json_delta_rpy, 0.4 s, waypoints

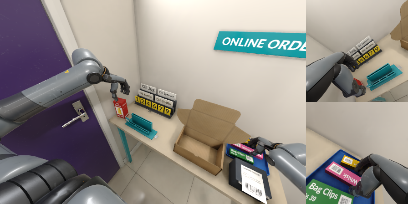R 678 -301 32, 4 17 -98, 99 -10 2, 45, tips 17 16 124, 26 77 125, 6 77 125, -15 78 121. L 431 412 314, 0 0 -100, -100 0 0, 55, tips 17 -11 124, 27 -83 125, 6 -82 125, -16 -83 121. Base. Camera 125 43 611, 69 40 -60, 50 -87 0

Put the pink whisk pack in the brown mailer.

{"right": {"position": {"x": 0.1, "y": 0.7, "z": -7.7}, "rotation": {"roll": 0.0, "pitch": -0.1, "yaw": 0.0}, "thumb": {"thumb_x": 0.1, "thumb_y": 0.2, "thumb_z": 0.0}, "index": {"index_x": -0.1, "index_y": 0.1, "index_z": 0.0}, "middle": {"middle_x": 0.0, "middle_y": 0.4, "middle_z": 0.0}, "ring": {"ring_x": -0.3, "ring_y": -0.2, "ring_z": 0.0}}, "left": {"position": {"x": 0.1, "y": 0.4, "z": -0.2}, "thumb": {"thumb_x": 0.1, "thumb_y": 0.3, "thumb_z": 0.0}, "index": {"index_x": 0.0, "index_y": -0.5, "index_z": 0.0}, "ring": {"ring_x": -0.2, "ring_y": 0.4, "ring_z": 0.0}}}
